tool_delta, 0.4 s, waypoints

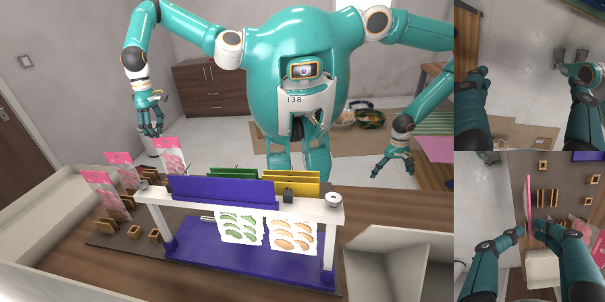R -300 306 699, -3 100 -8, -28 -8 -96, 15, tips 0 -17 145, 12 15 146, -12 15 147. L 591 709 785, 0 100 0, -100 0 2, 126, tips 0 75 145, 12 -74 147, -12 -74 147. Base. Camera 1298, -9 52 85, 98 18 0

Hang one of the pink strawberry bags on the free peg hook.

R499500515500500500490t500505500i500495500m500495500
